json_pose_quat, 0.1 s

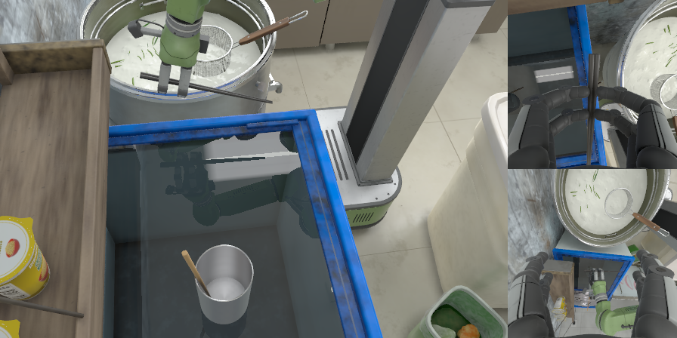R 588 -72 389, -4 31 -95, -99 -16 -1, 126, tips 18 -74 147, 18 74 147, -18 74 147, -18 -74 147. L 535 241 139, 21 -5 -98, -16 -99 2, 7, tips 18 11 130, 18 -12 130, -18 -12 129, -18 10 130. Camera 505 875 791, -13 -53 -84, -99 15 5
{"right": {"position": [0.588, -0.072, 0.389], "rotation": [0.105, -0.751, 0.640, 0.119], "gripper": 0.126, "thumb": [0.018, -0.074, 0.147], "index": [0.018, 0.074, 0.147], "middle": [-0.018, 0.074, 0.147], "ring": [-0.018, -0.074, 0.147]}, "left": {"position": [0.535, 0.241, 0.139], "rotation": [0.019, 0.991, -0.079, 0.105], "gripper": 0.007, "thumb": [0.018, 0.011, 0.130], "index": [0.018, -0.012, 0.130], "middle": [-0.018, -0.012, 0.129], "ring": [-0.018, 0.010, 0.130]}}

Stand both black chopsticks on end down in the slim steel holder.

{"right": {"rotation": [0.105, -0.752, 0.640, 0.118]}, "left": {"position": [0.535, 0.289, 0.165], "rotation": [0.037, 0.987, -0.082, 0.135], "gripper": 0.000, "thumb": [0.018, 0.008, 0.128], "index": [0.018, -0.005, 0.126], "middle": [-0.018, -0.004, 0.125], "ring": [-0.018, 0.002, 0.125]}}
